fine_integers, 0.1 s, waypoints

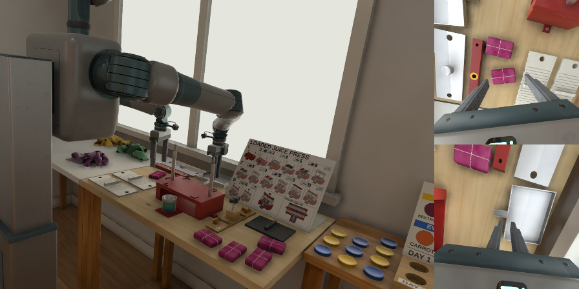R 734 -60 48, 0 0 -100, 99 12 0, 22. L 563 173 85, 0 0 -100, -94 -34 0, 102. Base. Camera -417 -927 542, 78 59 -22, 62 -77 11
73370,-6037,4755,-20798,-23502,47,2167,56256,17338,8525,25691,-18020,-9,10245,0,0,0

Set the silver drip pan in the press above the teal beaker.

73425,-6099,4772,-20807,-23469,-11,2167,57205,18642,5914,25930,-17809,26,10245,-32,-73,-2
